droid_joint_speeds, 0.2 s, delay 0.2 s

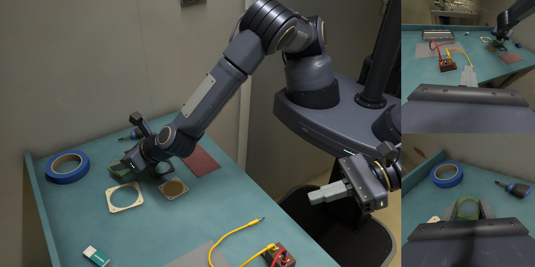R joints -24 73 -45 79 124 -38 124, 623 -353 33, 30 -76 -57, -93 -36 0, 53. L joints 15 40 1 142 138 59 -17, 428 103 104, 74 -57 -36, -59 -81 7, 0. Torso joints 503. Camera 896 296 633, -51 -60 -61, -74 67 -3

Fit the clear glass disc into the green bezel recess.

[0.01, 0.04, 0.00, -0.01, -0.01, 0.01, 0.04, 0.54, 0.00, 0.00, 0.00, 0.00, 0.00, 0.00, 0.00, 1.00, 0.000]
